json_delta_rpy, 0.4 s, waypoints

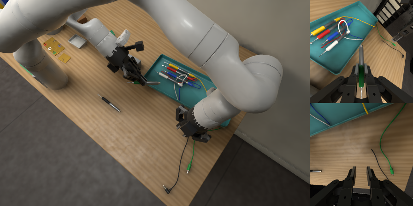R 560 -636 94, -26 3 -96, 55 -82 -17, 26. L 432 -426 97, 56 -43 -71, -13 -89 44, 11. Camera 456 -775 654, 3 40 -92, 99 -12 -2

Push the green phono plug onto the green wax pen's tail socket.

{"right": {"position": {"x": 16.9, "y": -104.9, "z": -34.7}, "rotation": {"roll": -8.4, "pitch": -5.2, "yaw": 21.4}}, "left": {"position": {"x": -0.1, "y": -0.1, "z": -0.1}, "grip": 0.00}}
